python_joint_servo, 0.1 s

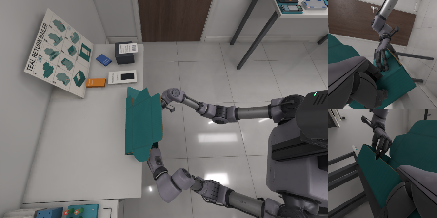R joints 42 -3 72 75 -69 -89, 697 -17 782, 55 61 -58, -7 72 69, 96, tips 16 -8 124, 26 106 124, 5 106 125, -16 106 121, -39 101 104. L joints 33 -3 113 34 -88 -71, 627 145 847, 72 -4 -69, -18 95 -24, 3, tips 15 -40 122, 21 -58 124, 5 -58 124, -12 -43 56, -28 -40 51. Torso joints 199. Base. Camera 528 241 1667, 9 -39 -91, -95 -30 3
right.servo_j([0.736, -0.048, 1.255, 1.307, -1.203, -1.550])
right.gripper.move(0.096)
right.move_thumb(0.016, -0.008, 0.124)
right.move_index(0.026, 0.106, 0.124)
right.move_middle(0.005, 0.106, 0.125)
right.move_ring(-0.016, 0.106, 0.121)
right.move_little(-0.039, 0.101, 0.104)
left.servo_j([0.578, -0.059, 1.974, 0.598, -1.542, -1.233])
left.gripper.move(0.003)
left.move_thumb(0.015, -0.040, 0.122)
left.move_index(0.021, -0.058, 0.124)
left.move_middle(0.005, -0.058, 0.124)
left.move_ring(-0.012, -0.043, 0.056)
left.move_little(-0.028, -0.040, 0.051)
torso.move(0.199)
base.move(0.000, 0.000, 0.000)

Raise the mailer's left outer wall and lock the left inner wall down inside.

right.servo_j([0.772, -0.055, 1.162, 1.307, -1.201, -1.575])
right.gripper.move(0.084)
right.move_thumb(0.015, -0.008, 0.124)
right.move_middle(0.004, 0.090, 0.128)
right.move_little(-0.040, 0.102, 0.103)
left.servo_j([0.619, -0.155, 1.931, 0.387, -1.595, -1.258])
left.gripper.move(0.000)
left.move_thumb(0.020, -0.059, 0.114)
left.move_index(0.020, -0.048, 0.120)
left.move_middle(0.005, -0.048, 0.119)
left.move_little(-0.027, -0.040, 0.051)
torso.move(0.198)
